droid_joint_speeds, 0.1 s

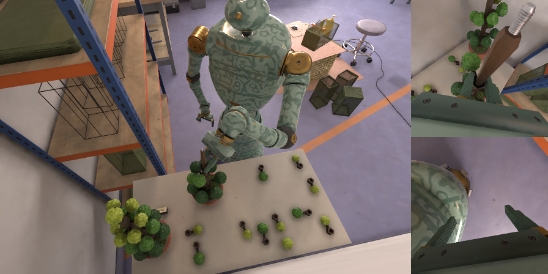R joints 2 24 -81 42 -15 -19 -73, 27 -284 341, 0 1 -100, -1 -100 -1, 110. L joints 69 16 -36 101 69 -113 -118, 650 90 1025, 68 -25 -68, -34 -94 0, 24. Torso joints 247. Base. Camera 919 287 1715, -46 -31 -83, -49 87 -5

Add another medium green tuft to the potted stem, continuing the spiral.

[0.00, 0.03, -0.01, 0.06, 0.03, -0.04, -0.01, 0.00, -0.41, 0.01, 0.00, 0.02, -0.45, 0.42, -0.29, 0.85, -0.005, 0.000, 0.000, 0.00]
